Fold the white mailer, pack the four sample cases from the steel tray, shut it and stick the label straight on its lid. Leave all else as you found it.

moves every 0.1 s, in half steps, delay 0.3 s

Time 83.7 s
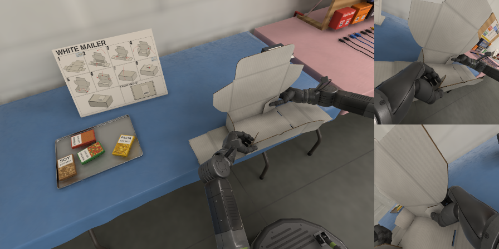C550 R580656410412523458455496589004t514532624i522551625m504550625r489550619l472588610e679627351 L548654356587545520525495403025t515476624i521436625m504438625r488440621l472440610e527640247

L457454465503502515500t499514501i500486501m500481500r500483501l501484497
L453468453503496508500t499513499i500484500m500482499r500481499l501486495
L449484441502490499500t500515496i500484498m500482499r500483499l500486494e496488438
L449494431501488492500t500517493i500483494m501482496r500483496l500487493
L448498426502488489500t500512494i500488494r500485495l500489494
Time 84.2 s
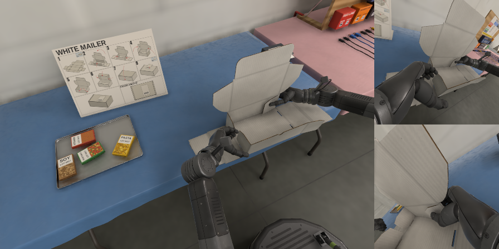C550 R580656410412523458455496589004t514532624i522552625m504550625r489550619l472588610e679627351 L536644350581555519523500403083t515504625i521407626m503407626r488409623l473408608e518634243

L457508432503486488500t500505497i500493496m500493496
L474526437505488486500t500500499l500496497
L487542442507488485500t500499501l499496497
L490546443507488485500l499496497
L491546444505488486500
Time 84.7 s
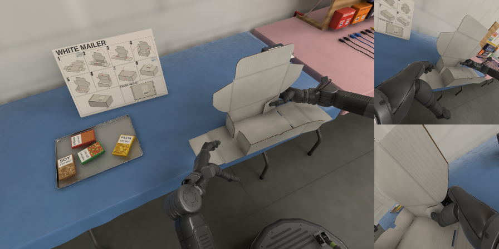C550 R580656410412523458456496589004t514532624i522552625m504550625r489550619l472588610e679627351 L523644333582549531535500406096t515521618i521387620m504386621r488386617l473393600e520631226

L492546442505488486500
L494536455503492488500
R500506500499500498500 L498518477502496493500
hold
R500506500
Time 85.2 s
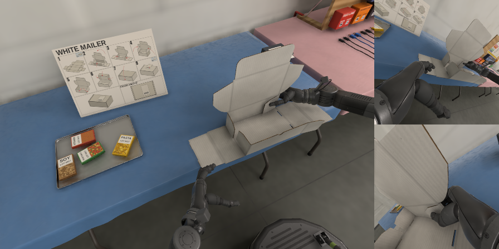C550 R580656410412523458456495589004t514532624i522552625m504550625r489550619l472588610e679627351 L521655318583536542545500411096t515520619i521386620m504386620r488385617l472389597e535635214

hold
hold
hold
L501498504
hold
hold
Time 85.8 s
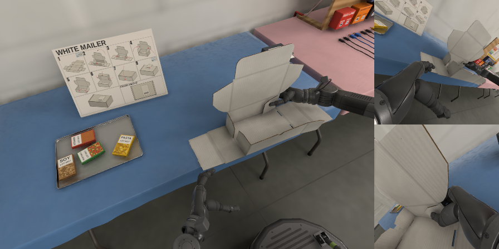C550 R580656410413524458456496590004t514532624i522552625m504550625r489550619l472588610e679627351 L521656316583534543546500411096t515520619i521386620m504386620r488385617l472389597e538636212

hold
R500502497 L508516497502494496500
R500500497 L514534495504486492500
R500500497500498500500 L515542494507482490500
R502500499500496500500 L515540494507482490500
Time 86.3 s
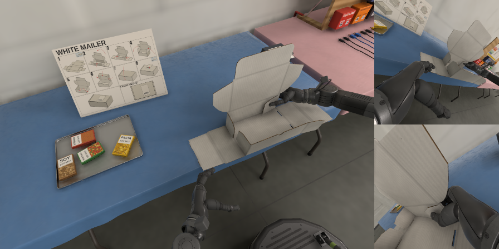C550 R580656410413524458456496590004t514532624i522552625m504550625r489550619l472588610e679627351 L521656317583534543546501411096t515520619i521386620m504386620r488385617l472389597e537636213

R500500500500496500500 L515540494506484491500
R500500500500496500500 L515540494506484491500
R500500500500496500500t494524490i498491496m501485491r500500501 L515540494506482491500
R502500499500496500500t495527488i498489495m501484490r500499500 L515540494506482491500
R502504499 L516540495507484490500
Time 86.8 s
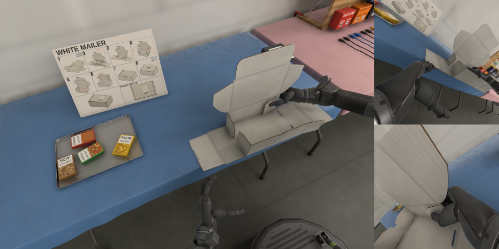C550 R580656409413524456454496589004t514532624i522551625m504550625r489550619l472588610e679627351 L524667316578524557559501419096t515520619i521386620m504386620r488385617l472388597e550641213

R500506500500498500500r500498499 L516538495507484492500e539508509
Rt494524490i501491496m501485490r500499500 L510522497504490495500
Rt495527488i500490495m501484490
R502506499
Rr500498499
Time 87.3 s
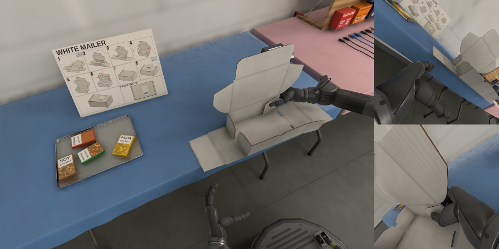C550 R580656409414523454452496587004t514532624i520552625m504550625r489549619l472588610e678626352 L528677314570515570570501429096t515520619i521386620m504386620r488385617l472388597e563644216

L496500505
L478506531500504500500
L461510561500506500500
L457506574500506500500
L468502568
L484498542
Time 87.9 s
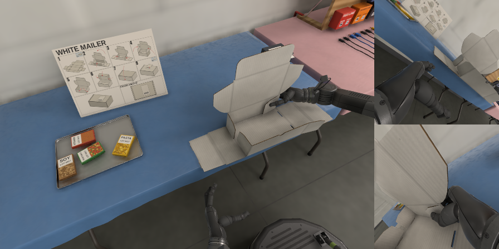C550 R580656409415523454451496587004t514532624i519552624m504550625r488549620l472588610e677626352 L526678317571514569570500428096t515520619i521386620m504386620r488385617l472388597e562645218

hold
hold
hold
hold
L498474501498500501500t500495503i500503502m500502502r500503502l500503502
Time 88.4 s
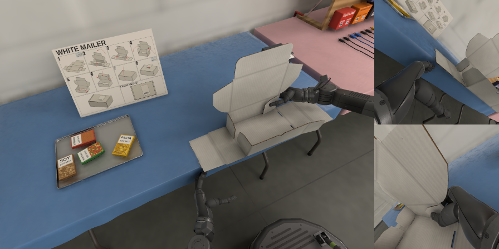C550 R580656409415523454451496587004t514532624i519552624m504550625r488549619l472588610e677626352 L519679330573514567568500427096t515520619i521386620m504386620r488385617l472388597e553647229

L497450502498502504500t500490505i500508505m500508505r500508505l500508506
L496432501496508505500t500486505i500512505m500512504r500512504l500510507
L497426502493514508500t500485503i500513504m500513503r500513503l500509506e449476468
L496426505493522515500i500510502m500511501r500511501l500508505e432470475
L496430508494528522500t500496500i500509500m500512500r500512500l500509504
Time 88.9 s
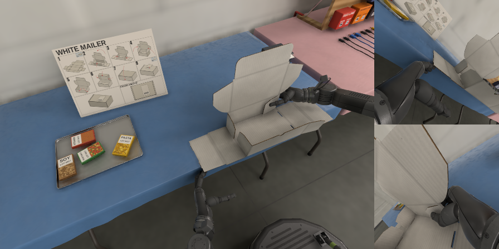C550 R580656409415523454451496587004t514532624i519552624m504550625r488549619l472588610e677626352 L519674330573515567568500426096t515517621i521389622m504388623r488388619l472392599e552646227

L498436511495534526500t500502500i501511500m500512500r500511500l500509504
L502438513495538531500i501504500m500505500r500504500
R502506499 L505446516501542534500t500499500i501504500m500504500r500504500
L507452520505546536500t500493500
Rt493526489 L508456524509548538500t500496500i501500500m500501500
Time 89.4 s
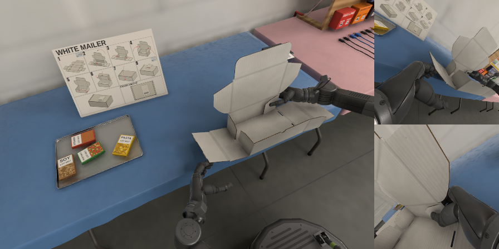C550 R580656409415523454451496587003t515533623i519552624m504550625r488549619l472588610e677626352 L518657330581531549550504414080t515503624i520408625m504408625r488408622l473408608e535639222

L511460524513548538500t500491501i500505500m500503500
L515466527517544537500t501480501i500511500m500506500
L519470529522542536500t501472499i500515499m500508499
L523474531526538535500t501479497i500509499m500505499
L525476531529536533500t499512499i500488500m500495500
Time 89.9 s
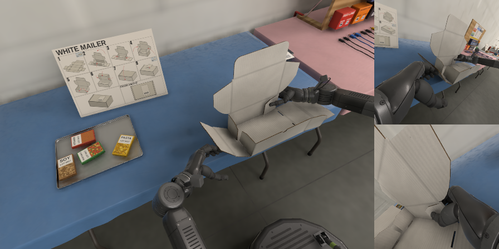C550 R580656409415523454451496587003t515533623i519553624m504550625r488549619l472588610e677626352 L520646334580557517508518402071t515498625i521413625m504412625r488412622l472409609e517631234

L529480529530536530500i500481500
L529482529530536527500i501481500
L530486530534534522500i501489499
L532488533537534517500
L533492531536532515500
